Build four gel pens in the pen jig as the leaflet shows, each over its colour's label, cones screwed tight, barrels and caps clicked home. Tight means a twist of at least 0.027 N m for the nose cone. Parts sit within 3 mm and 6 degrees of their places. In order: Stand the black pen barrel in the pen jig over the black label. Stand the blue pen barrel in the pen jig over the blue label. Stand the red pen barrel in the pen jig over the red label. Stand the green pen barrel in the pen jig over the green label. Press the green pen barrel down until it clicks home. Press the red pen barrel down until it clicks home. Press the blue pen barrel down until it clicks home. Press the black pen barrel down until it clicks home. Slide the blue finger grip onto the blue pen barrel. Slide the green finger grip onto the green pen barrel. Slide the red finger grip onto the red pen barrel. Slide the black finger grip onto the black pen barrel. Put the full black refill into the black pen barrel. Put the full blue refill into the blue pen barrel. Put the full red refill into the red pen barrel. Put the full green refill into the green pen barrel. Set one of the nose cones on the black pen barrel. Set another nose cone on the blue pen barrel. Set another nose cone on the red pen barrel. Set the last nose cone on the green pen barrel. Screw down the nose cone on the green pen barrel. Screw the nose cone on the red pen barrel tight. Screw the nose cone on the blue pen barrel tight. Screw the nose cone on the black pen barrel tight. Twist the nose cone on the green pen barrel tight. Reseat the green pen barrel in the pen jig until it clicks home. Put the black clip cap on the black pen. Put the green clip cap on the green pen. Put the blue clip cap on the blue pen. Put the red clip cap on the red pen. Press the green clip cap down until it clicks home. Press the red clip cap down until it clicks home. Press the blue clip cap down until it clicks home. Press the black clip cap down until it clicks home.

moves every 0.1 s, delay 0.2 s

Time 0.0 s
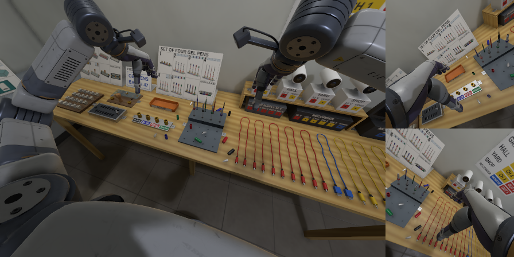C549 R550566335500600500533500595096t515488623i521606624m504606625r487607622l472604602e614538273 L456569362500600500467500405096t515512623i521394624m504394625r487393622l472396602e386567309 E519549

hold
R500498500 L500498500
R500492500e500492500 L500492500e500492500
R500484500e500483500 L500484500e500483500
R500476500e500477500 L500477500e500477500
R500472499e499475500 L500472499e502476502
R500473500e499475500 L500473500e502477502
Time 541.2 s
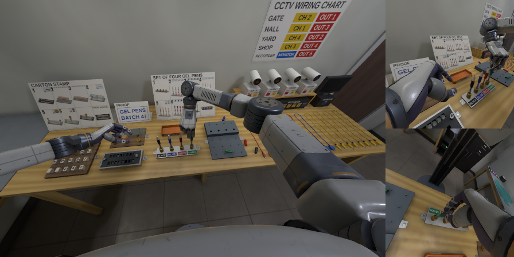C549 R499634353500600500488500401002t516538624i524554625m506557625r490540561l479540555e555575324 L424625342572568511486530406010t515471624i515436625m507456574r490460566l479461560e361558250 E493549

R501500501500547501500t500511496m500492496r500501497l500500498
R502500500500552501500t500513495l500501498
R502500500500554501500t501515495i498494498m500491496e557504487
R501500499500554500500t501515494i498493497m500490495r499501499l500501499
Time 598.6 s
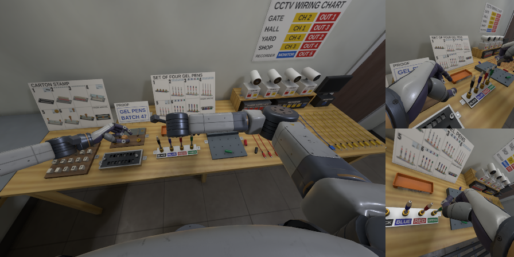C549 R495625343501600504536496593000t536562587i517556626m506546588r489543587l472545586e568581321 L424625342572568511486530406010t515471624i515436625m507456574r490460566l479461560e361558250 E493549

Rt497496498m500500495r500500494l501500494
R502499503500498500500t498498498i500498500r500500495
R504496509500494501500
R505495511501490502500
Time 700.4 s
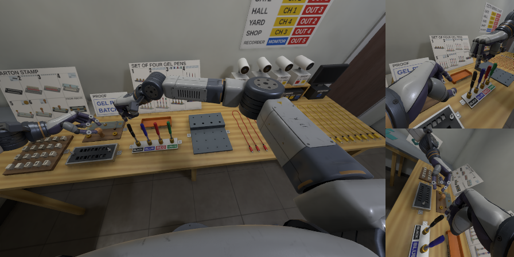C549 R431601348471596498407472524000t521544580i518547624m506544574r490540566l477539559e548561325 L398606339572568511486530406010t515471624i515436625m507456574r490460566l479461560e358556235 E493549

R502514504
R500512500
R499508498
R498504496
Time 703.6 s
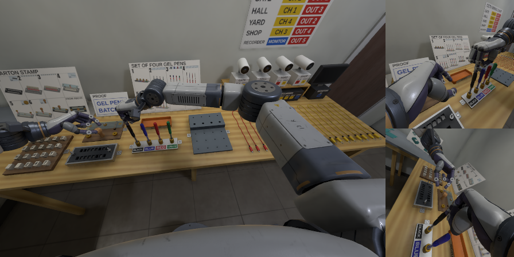C549 R429605345470595498407471524000t521544580i518548624m506544574r490540566l477539559e547562325 L398606339572568511486530406010t515471624i515436625m507456574r490460566l479461560e358556235 E493549

R501511501
Ri499499500
hold
hold
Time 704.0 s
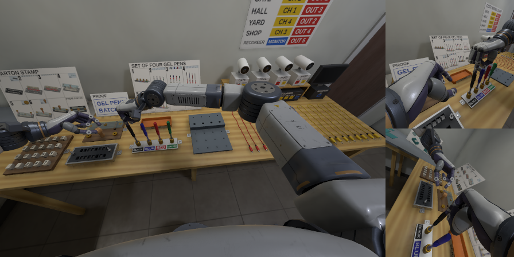C549 R429606345469595499407470523000t521544580i517549625m506544574r490540566l477539559e547563326 L398606339572568511486530406010t515471624i515436625m507456574r490460566l479461560e358556235 E493549

Ri500498499
R502501501
R504484501i500497499
R515472501i500496499
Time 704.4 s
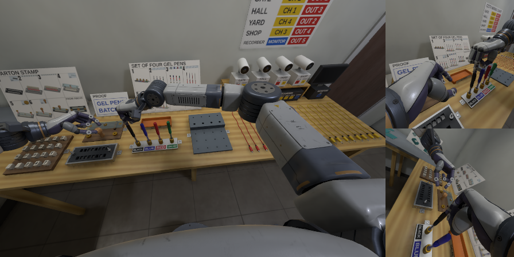C549 R429605345469595499407470523000t521544580i517549625m506544574r490540566l477539559e547563326 L398606339572568511486530406010t515471624i515436625m507456574r490460566l479461560e358556235 E493549

R534470498i500499500e534482502
R550479497i500501500e550486499
R556484497e555490496
R556487498e553495493
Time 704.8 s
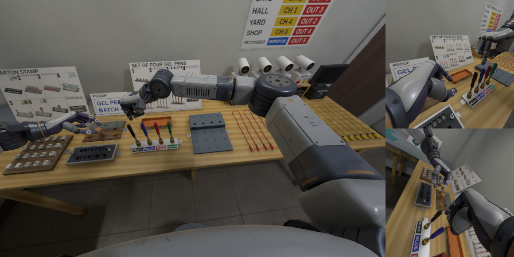C549 R442595344470596499407472524000t521544580i517547624m506544574r490540566l477539559e560556326 L398606339572568511486530406010t515471624i515436625m507456574r490460566l479461560e358556235 E493549

R555487498e554497489
R555487497i500502501e552498486
R556487497e550500483
R556487498e548499480
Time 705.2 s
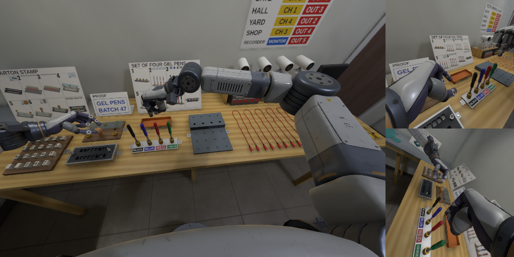C549 R464590343470595499407471524000t521544580i518546624m506544574r490540566l477539559e581555321 L398606339572568511487530406010t515471624i515436625m507456574r490460566l479461560e358556235 E493549

R555488498e547500477
R548489498
R537491498
R523495498
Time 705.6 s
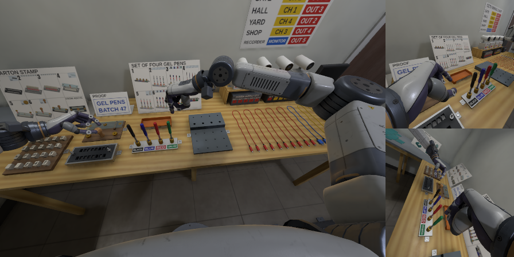C549 R486585342470595499407471524000t521544580i518547624m506544574r490540566l477539559e600555312 L398606339572568511486530406010t515471624i515436625m507456574r490460566l479461560e358556234 E493549

R511497500
R502500500
hold
hold
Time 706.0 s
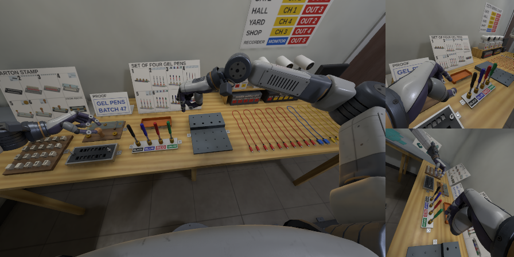C549 R492583342471596498407472524000t521544580i518547624m506544574r490540566l477539559e605555309 L398606339572568511486530406010t515471624i515436625m507456574r490460566l479461560e358556235 E493549

hold
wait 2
Rt500500502i499503501m500500501
Rt499498518i498518504m500500512r500499505l501499501
Rt497481538i500538504m499511533r499502527l501497515
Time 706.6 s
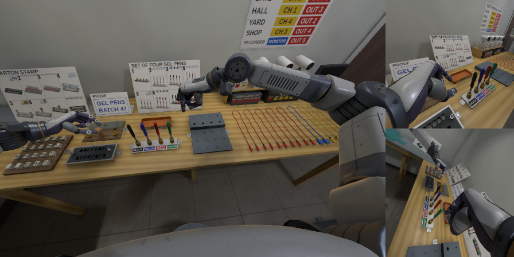C549 R492583342471596498407472524000t521544581i518548625m506544574r490540566l477539559e605555309 L398606339572568511486530406010t515471624i515436625m507456574r490460566l479461560e358556235 E493549

Rt495458539i503547500m498541546r498529551l499510539
Rt496449522i504533497m499554536r498557547l495544545
Rt498465505i504521495m499543514r499556524l494565524
Rt499484498m500523501r500531505l497548503
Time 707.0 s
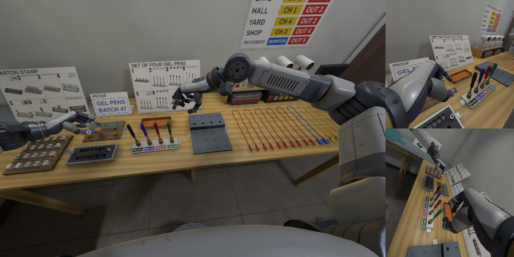C549 R492583342471596498407472524067t516505625i519595627m504580624r488568619l476552602e605555309 L398606339572568511486530406010t515471624i515436625m507456574r490460566l479461560e358556235 E493549

Rt499494498m500512499r500515498l499524493
Rr500509498l499508496
Rl499504498
Rt500499500
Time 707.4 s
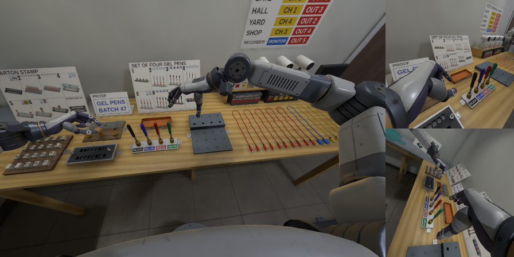C549 R492583342471596498407472523096t515489623i521601626m504605625r488602622l473602604e605555309 L398606339572568511486530406010t515471624i515436625m507456574r490460566l479461560e358556235 E493549

hold
hold
hold
hold
hold
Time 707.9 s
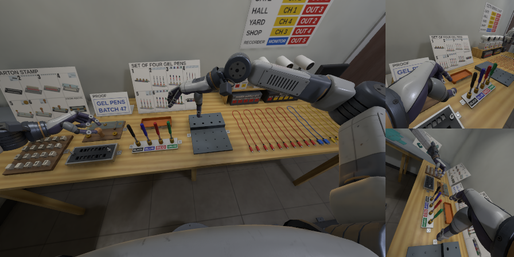C549 R492583342471596498407472524096t515488623i521601626m504606625r488606621l472604602e605555309 L398606339572568511486530406010t515471624i515436625m507456574r490460566l479461560e358556235 E493549

hold
hold
hold
hold
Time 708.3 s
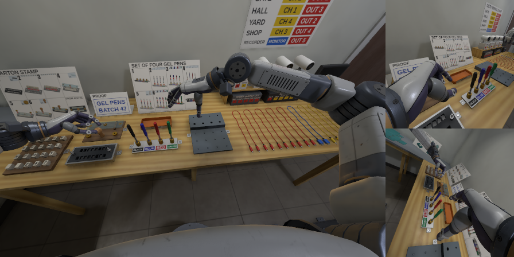C549 R492583342471596498407472524096t515488623i521601626m504606625r488606621l472604602e605555309 L398606339572568511486530406010t515471624i515436625m507456574r490460566l479461560e358556235 E493549

hold
hold
hold
hold
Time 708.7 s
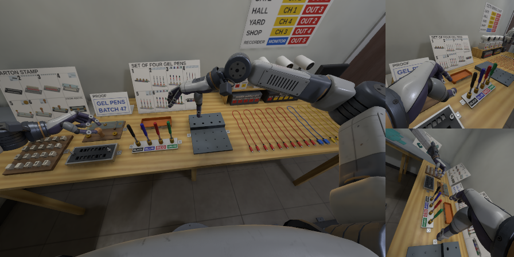C549 R492583342471596498407472524096t515488623i521601626m504606625r488606621l472604602e605555309 L398606339572568511486530406010t515471624i515436625m507456574r490460566l479461560e358556235 E493549

done
